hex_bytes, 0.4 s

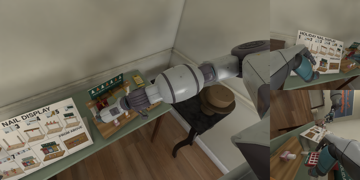R -160 578 336, -45 71 54, -78 -2 -62, 49, tips 21 10 154, 22 105 155, 9 54 92. L -500 548 13, 66 64 39, 50 0 -86, 15, tips 22 -33 153, 23 -84 155, 9 -54 93. Base. Camera 1511, 0 76 65, 100 0 0

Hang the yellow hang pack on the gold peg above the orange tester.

80780B79F800800800970800800800800800800800800800800800800800800800DF7800800800800800800800800800800800800
